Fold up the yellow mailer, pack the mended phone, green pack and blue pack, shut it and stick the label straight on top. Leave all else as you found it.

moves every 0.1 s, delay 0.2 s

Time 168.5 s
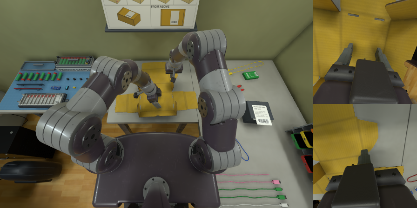C563 R527671386499597526600500506000e537564325 L507679343535594500500500400069e472569305 E500563

hold
R500500500
R500500499
R500500494
R501498488
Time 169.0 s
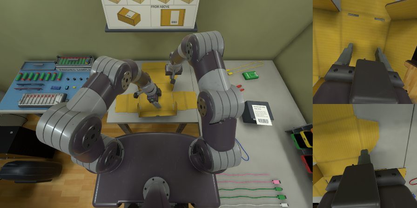C563 R527673386499597526600500506000e537564326 L507679343535594500500500400069e472569305 E500563

R501494486
R501488488
R501487485
R501486481
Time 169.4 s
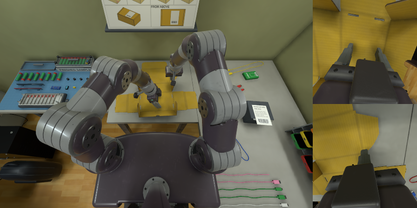C563 R527671382499596527600500506000e537560322 L507679343535594500500500400069e472569305 E500563

R502487477
R502490472
R503496468
R503501466
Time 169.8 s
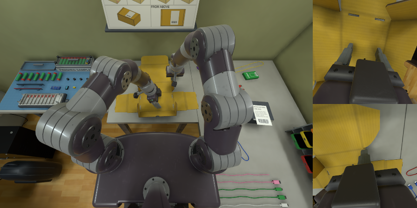C563 R527664376498596528600500506000e538555318 L507679343535594500499500400070e472569305 E500563

R503507466497501500500
R503512468
R503515475
R502515484
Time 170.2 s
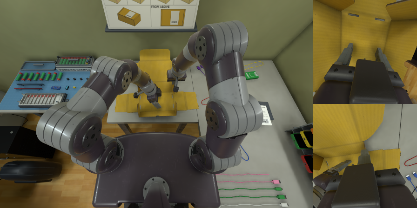C563 R528661364498596528600500505000e539547309 L507679343535594500499500400070e472569306 E500563

R502513493
hold
hold
hold
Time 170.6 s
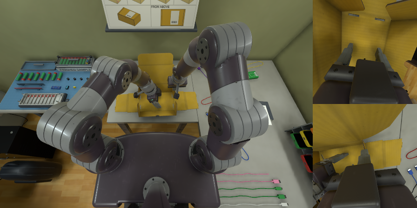C563 R529663357499596526600500505000e538547308 L507679344535594500499500400070e472569307 E500563

R501507499500501500500
R501507495500503500500
R501508492
R501510491
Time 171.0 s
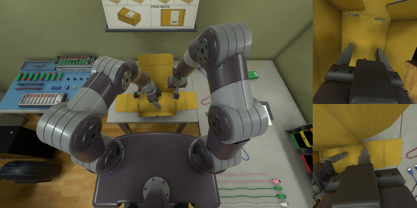C563 R529663357499597526600500505000e538547308 L507679344535594500499500400070e472569306 E500563

R502511492
R502512494
R501510498
hold
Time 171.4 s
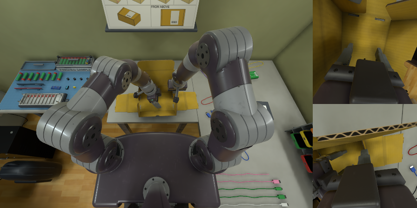C563 R529665352499596527600500503000e538548305 L507679344535594500499500400070e472569307 E500563

hold
L500497498500499500510
L500484498500498500500
L499465500501497500500
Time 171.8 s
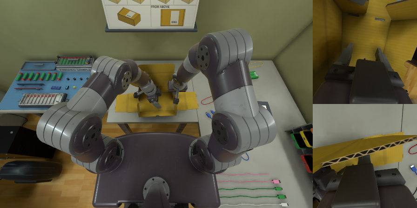C563 R529665352499596527600500502000e538549305 L507679344535594500499500400070e472569306 E500563

L494454498500497502500
L480457493499498508500
L465466486499499515500
L455478480499500519500
